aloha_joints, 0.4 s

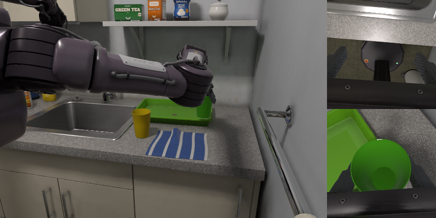R joints 66 54 -57 67 -50 -37 -78, 721 -472 136, 64 -29 -71, -41 -91 0, 73. L joints 131 14 -117 90 -74 39 162, 498 52 253, 0 0 -100, 0 -100 0, 110. Torso joints 791. Camera -291 -531 441, 92 22 -33, 23 -97 0
[2.283, 0.243, -2.047, 1.569, -1.300, 0.684, 2.823, 1.00, 1.148, 0.942, -1.002, 1.178, -0.867, -0.643, -1.358, 0.67, 0.791]

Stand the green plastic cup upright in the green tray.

[2.285, 0.243, -2.045, 1.573, -1.301, 0.684, 2.827, 1.00, 1.257, 0.726, -1.056, 0.858, -0.775, -0.523, -1.593, 0.65, 0.791]
